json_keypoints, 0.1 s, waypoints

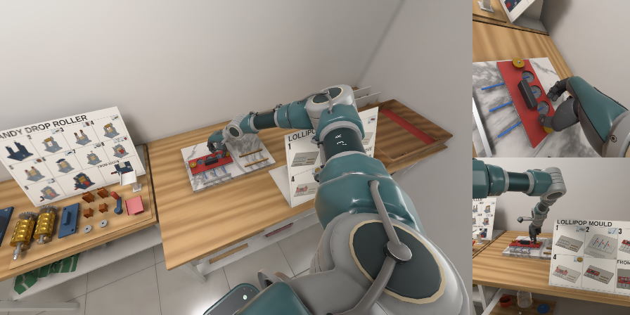R 620 -288 54, 0 -1 -100, 92 39 -1, 40, tips 21 18 125, 24 73 125, 7 73 125, -10 40 66, -21 39 60. Base. Head -34 51. Camera 116 -47 701, 52 -35 -78, -56 -83 0
{"arm": {"points": [620.8, -287.7, 173.9, 592.6, -300.2, 54.1, 648.0, -276.7, 53.7], "thumb": [21.1, 18.1, 124.5], "index": [23.7, 73.2, 125.2], "middle": [6.9, 73.2, 124.8], "ring": [-9.6, 40.2, 65.7], "little": [-21.5, 39.2, 59.8]}, "base": [0.0, 0.0, 0.000], "head": [-0.595, 0.889]}

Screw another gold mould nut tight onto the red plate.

{"arm": {"points": [625.5, -300.0, 173.7, 602.5, -311.2, 53.5, 650.8, -290.8, 53.8], "thumb": [13.1, 26.1, 123.5], "index": [23.7, 74.9, 125.2], "ring": [-9.6, 40.2, 65.8], "little": [-21.3, 39.0, 59.3]}, "base": [0.1, 0.1, 0.001]}
